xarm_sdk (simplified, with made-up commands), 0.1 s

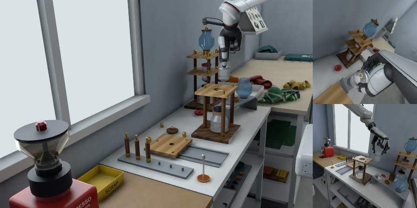R 586 -311 321, 1 -1 -100, 33 -95 1, 48, tips 21 31 177, 34 100 178, 9 100 178, -14 60 80, -31 59 72. Base. Camera 121 1099 593, 50 -81 -31, -86 -51 -5
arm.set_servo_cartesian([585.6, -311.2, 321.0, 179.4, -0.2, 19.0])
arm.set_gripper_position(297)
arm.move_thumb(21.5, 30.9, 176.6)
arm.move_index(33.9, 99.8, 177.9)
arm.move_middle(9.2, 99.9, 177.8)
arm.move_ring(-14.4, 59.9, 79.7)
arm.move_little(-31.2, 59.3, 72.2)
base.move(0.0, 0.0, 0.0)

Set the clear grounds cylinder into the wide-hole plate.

arm.set_servo_cartesian([580.3, -270.1, 351.2, 179.8, 0.2, 18.9])
arm.set_gripper_position(204)
arm.move_thumb(22.2, 45.8, 174.1)
arm.move_index(32.8, 91.3, 176.1)
arm.move_middle(9.0, 92.2, 175.6)
arm.move_ring(-14.8, 60.3, 79.6)
arm.move_little(-30.6, 58.8, 72.1)
